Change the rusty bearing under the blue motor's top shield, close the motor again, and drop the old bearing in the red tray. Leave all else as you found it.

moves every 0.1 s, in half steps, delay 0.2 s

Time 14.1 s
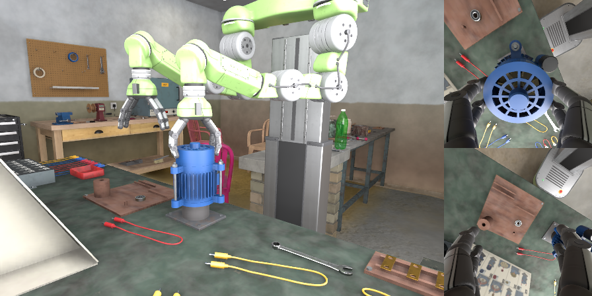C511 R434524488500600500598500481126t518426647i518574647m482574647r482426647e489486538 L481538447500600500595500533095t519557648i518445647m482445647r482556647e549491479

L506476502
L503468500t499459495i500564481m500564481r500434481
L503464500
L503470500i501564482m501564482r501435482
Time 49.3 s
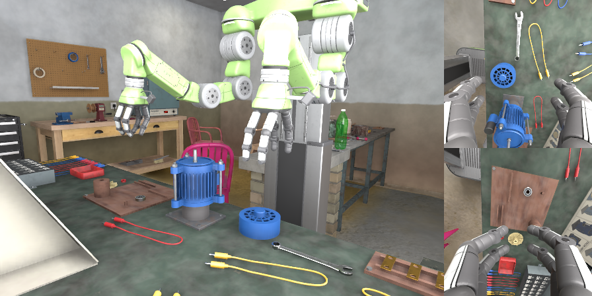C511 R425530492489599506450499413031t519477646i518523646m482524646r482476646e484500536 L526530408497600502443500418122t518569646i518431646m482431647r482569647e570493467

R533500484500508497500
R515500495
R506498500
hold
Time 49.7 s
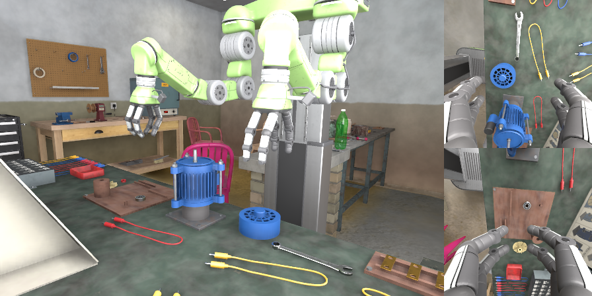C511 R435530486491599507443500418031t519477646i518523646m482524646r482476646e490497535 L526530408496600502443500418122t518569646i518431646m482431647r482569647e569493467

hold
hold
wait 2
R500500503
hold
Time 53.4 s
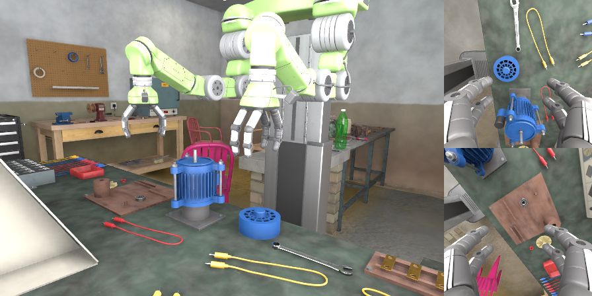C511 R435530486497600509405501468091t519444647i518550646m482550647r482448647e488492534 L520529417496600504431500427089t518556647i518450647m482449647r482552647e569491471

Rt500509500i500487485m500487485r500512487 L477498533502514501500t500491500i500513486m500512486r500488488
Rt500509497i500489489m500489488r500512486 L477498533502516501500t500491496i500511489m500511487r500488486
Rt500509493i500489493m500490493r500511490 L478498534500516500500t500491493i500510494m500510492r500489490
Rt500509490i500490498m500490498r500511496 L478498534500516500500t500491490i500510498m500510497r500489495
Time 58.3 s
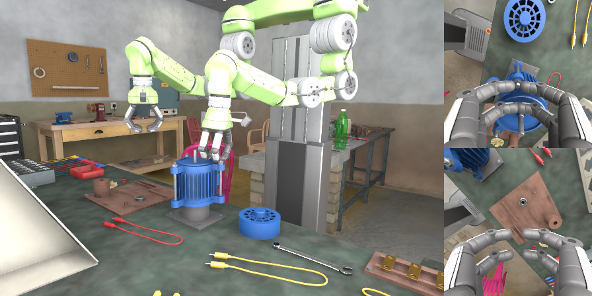C511 R435530487497600508404500472014t519485631i518515630m482515630r482485631e488492534 L495544443492600503473500404006t518510631i518488631m482495629r482505629e564496482

L506500487500392500500e497502500
L508500488500394500500e496502499
L511500491500394500500e497502500
L512500492500392500500e497498500
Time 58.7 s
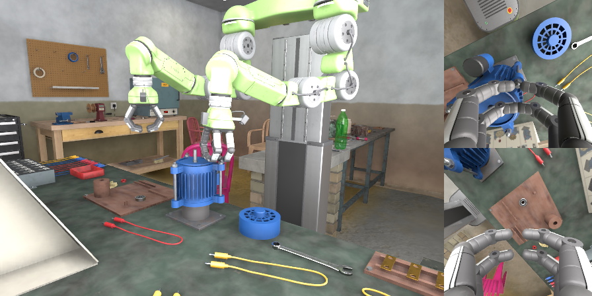C511 R435530487497600508404500472014t519485631i518515630m482515630r482485631e488492534 L495544439493600496551500414006t518510631i518488631m482495629r482505629e564497482

L514500496500392500500e496498499
L515500498500392500500e496498499
L516500500500392500500e496498499
L514500502500392500500e494498498
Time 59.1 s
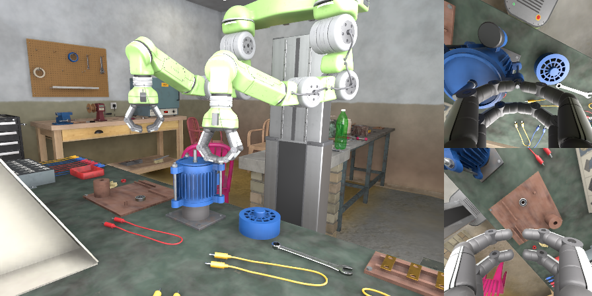C511 R435530487497600508404500472014t519485631i518515630m482515630r482485631e488492534 L498544438498600492598500478006t518510631i518488631m482495629r482505629e564496482

L513500506500392500500e494498498
L512500508500392500500e494496498
Re498502499 L509500511498392499500e496492499
L508500512498392499500
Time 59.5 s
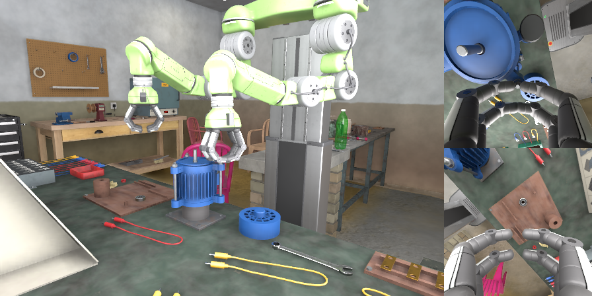C511 R435530487498600508404500472014t519485631i518515630m482515630r482485631e488492534 L502544438505600493583500555006t518510631i518488631m482495629r482505629e564496482

L507500514500392500500e497494497
L504500514500390500500e495504496
L499500513500390500500e497500497
L497500513500392500500e498498496
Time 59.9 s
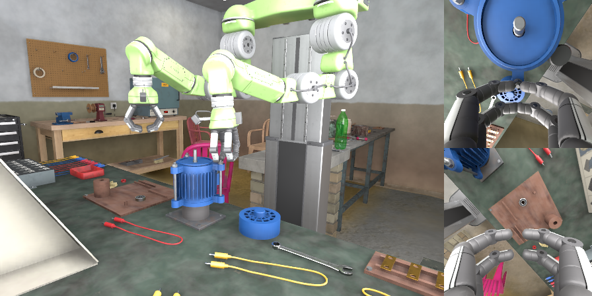C511 R435530487497600508404500472014t519485631i518515630m482515630r482485631e488493534 L503544441509600498518500598006t518510631i518488631m482495629r482505629e563494482

Re498502499 L494500513500392500500e500492497
L492500512500396500500
L493502508500416500500e501492498
L496502505500442500500
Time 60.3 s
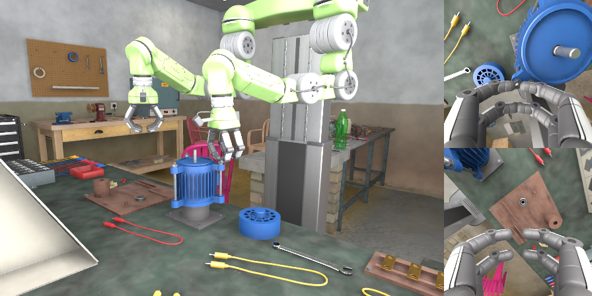C511 R435530487498600508404500472014t519485631i518515630m482515630r482485631e488492534 L502544445507600505440500580006t518510631i518488631m482495629r482505629e563493481

L499502502500470500500
hold
hold
hold
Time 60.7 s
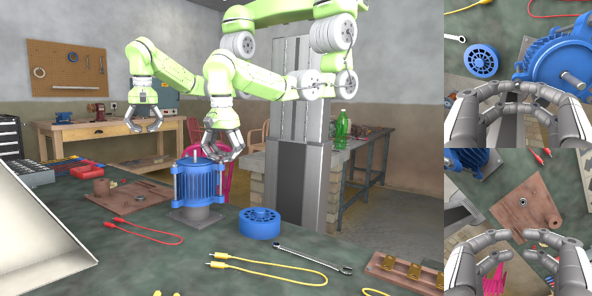C511 R435530487498600508404500472014t519485631i518515630m482515630r482485631e488492534 L501544446504600507411500545006t518510631i518488631m482495629r482505629e564491482

Lt500492495i500512493m500509494r500490494
L503502500501504498500t500501500i500501500m500501500r500499500
L503502500501508498500i500499500m500499500r500501500
L504502498502520501500t500502500i500498500m500499500r500502500
L510500495502558501500t500503500i500497500m500498499r500502499
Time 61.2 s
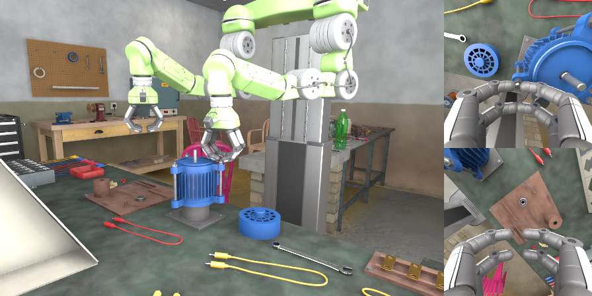C511 R435530487498600508404500472014t519485631i518515630m482515630r482485631e488492534 L501544446504600507411501546006t518511631i518488631m482494629r482506630e564490482

L512500492500596500500t500503500i500496500m500498499r500502499e494520498
L512498489500612500500t500505500i500496500m500494500r500506500
L509498487500616500500t500502500i500499500m500494501r500507501
L505498485500616500500m500495502
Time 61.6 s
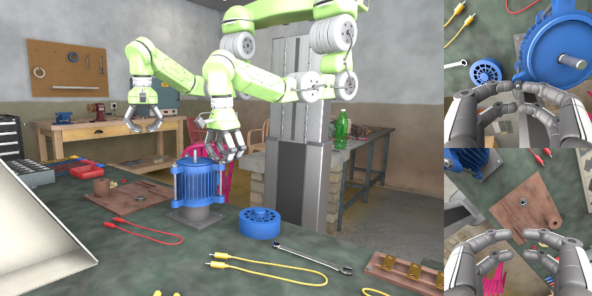C511 R435530486497600508404500472014t519485631i518515630m482515630r482485631e488493534 L503545444507600505445500583013t518514631i518485631m482492628r482508629e563492481

L502500486500614500500
L499498486500616500500m500498501
L496498486500616500500r500501501
L492500488500616500500
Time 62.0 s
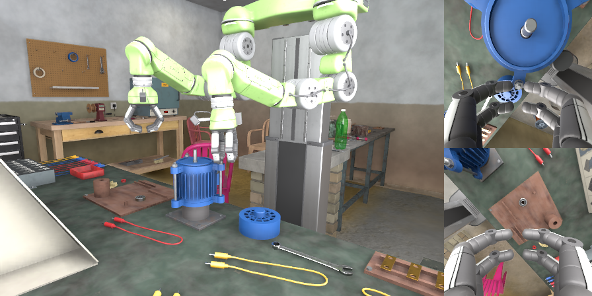C511 R435530487498600508404500472014t519485631i518515630m482515630r482485631e488492534 L503544441508600498528500596015t518516631i518484631m482486630r482514630e563498481

L491500489500614500500
L487498494500614500500
L487498497500616500500e500516500
L486498501500616500500
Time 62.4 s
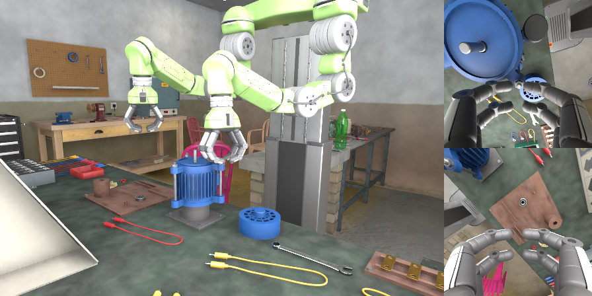C511 R435530486497600508404500472014t519485631i518515630m482515630r482485631e488492534 L501545438504600492591500541015t518515631i518484631m482485630r482515631e562504481

L486500504500616500500
L486500507499616502500
L489498509500614500500
L491498513500616500500
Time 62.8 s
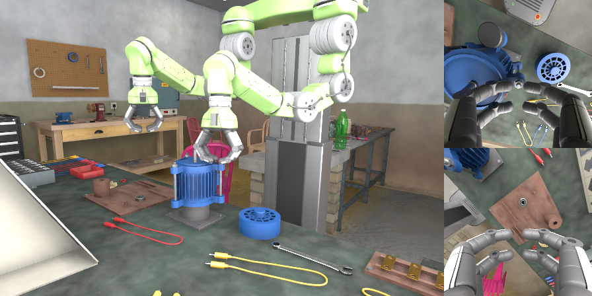C511 R435530487498600508404500472014t519485631i518515630m482515630r482485631e488492534 L497544438496600492590500456015t518515631i518484631m482485630r482515631e561508481

L494498516500616500500e498504496
L498500517500614500500e500496497
L501500517500614500500
L504500517500616500500
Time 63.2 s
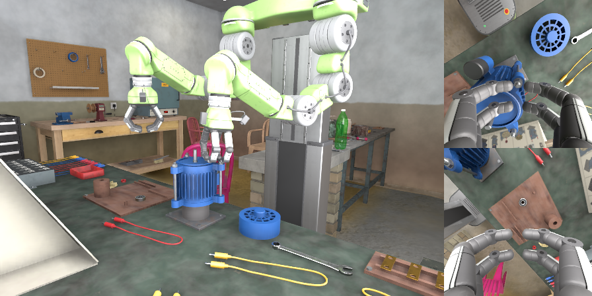C511 R435530486498600508404500472014t519485631i518515630m482515630r482485631e488492534 L495544441492600498525500403015t518515631i518484631m482485630r482515631e561510480

L507498517500616500500
L510498516500616500500
L512498513500614500500
L515498510500614500500
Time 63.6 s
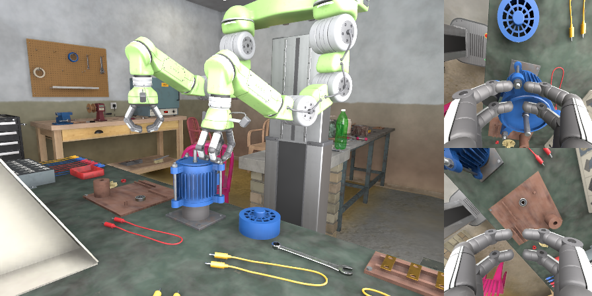C511 R435530486498600508404500472014t519485631i518515630m482515630r482485631e488492534 L495544444493600505442500419015t518515631i518484631m482485630r482515631e561511479

L518498507500616500500
L520500504500616500500
L520500501500610500500
L514498499500588500500
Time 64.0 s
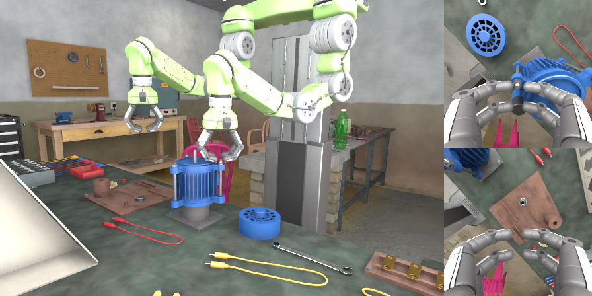C511 R435530486498600508404500472014t519485631i518515630m482515630r482485631e488492534 L498544446499600508400500492015t518515631i518484631m482485630r482515631e561508480

L510498498500562500500
L506498500500532500500
Re498502499 L503498500e500488500
hold
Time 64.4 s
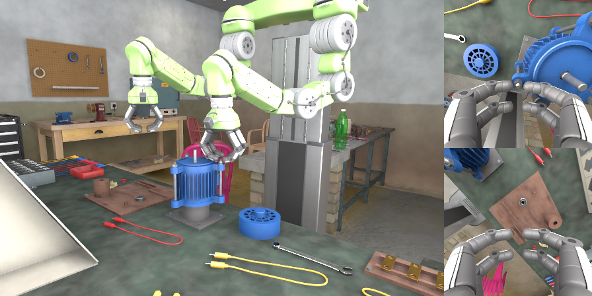C511 R435530487498600508404500472014t519485631i518515630m482515630r482485631e488492534 L501544446504600507412500548015t518515631i518484631m482485630r482515631e561505480

hold
hold
Lt501497500i500503500m500503500r500497500
Lt501495500i500505500m500505500r500495500
Lt500495500i500505500r500495500
